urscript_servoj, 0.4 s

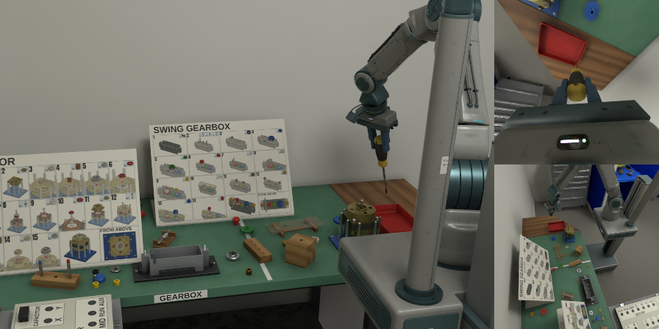R joints 16 28 22 107 -41 45 -87, 578 -56 243, 15 -29 -94, 88 47 0, 31. Torso joints 597. Base. Camera -1018 715 846, 91 -21 -36, -22 -97 2
servoj([0.2855, 0.4959, 0.3868, 1.8680, -0.7091, 0.7905, -1.5102])
rq_move(183)
set_torso([0.597])
set_base([0.000, 0.000, 0.0000])

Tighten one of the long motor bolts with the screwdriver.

servoj([0.5534, 0.3058, 0.6744, 1.9820, -0.2938, 0.9041, -2.0676])
rq_move(204)
set_base([0.000, 0.000, 0.0002])
